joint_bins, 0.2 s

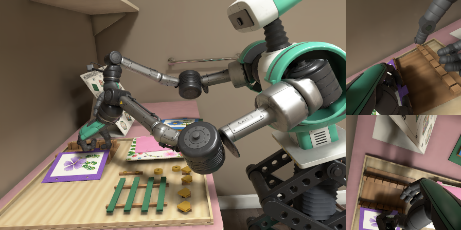R joints 88 18 -41 63 63 -103 144, 692 -84 126, 30 76 -58, -22 -54 -82, 37, tips 15 21 124, 21 73 125, 4 73 125, -12 73 122, -28 75 109. L joints 78 16 -54 78 36 -75 53, 688 7 38, 0 -23 -97, -100 -3 0, 16, tips 18 -25 106, 17 -69 107, 6 -44 74, -10 -40 66, -21 -39 60. Torso joints 134. Base. Camera 375 896 385, 6 -96 -26, -100 -4 -7

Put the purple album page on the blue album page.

128 128 128 128 128 128 128 99 128 128 128 128 128 128 128 128 128 128 128 128 128 128 128 128 127 128 127 127 129 128 44 128 128 128 128 128 128 128 128 128 128 128 128 128 128 128 128 128 128 128
